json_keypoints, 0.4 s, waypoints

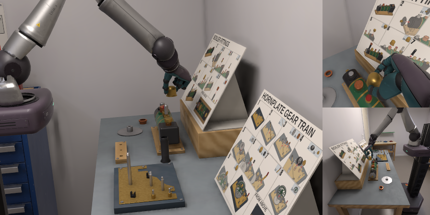R 565 215 190, -26 42 -87, 85 52 -1, 18, tips 15 24 124, 15 69 125, 6 45 63, -10 43 56, -22 42 51. Base. Camera 416 -1392 584, 6 96 -27, 99 -8 -6
{"arm": {"points": [596.0, 165.0, 294.5, 548.6, 204.9, 190.1, 581.1, 224.7, 189.8], "thumb": [15.2, 23.9, 124.2], "index": [14.9, 69.1, 125.2], "middle": [6.4, 44.7, 62.6], "ring": [-10.1, 43.2, 55.8], "little": [-21.9, 41.8, 50.5]}, "base": [0.0, 0.0, 0.000]}

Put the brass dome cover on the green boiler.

{"arm": {"points": [600.0, 189.2, 258.2, 554.1, 229.0, 154.1, 572.1, 243.1, 154.0], "thumb": [17.0, 40.9, 120.0], "index": [17.1, 52.7, 120.7], "middle": [6.4, 44.7, 62.5], "ring": [-10.4, 42.6, 56.1], "little": [-21.3, 41.4, 50.8]}, "base": [0.0, -0.1, 0.000]}
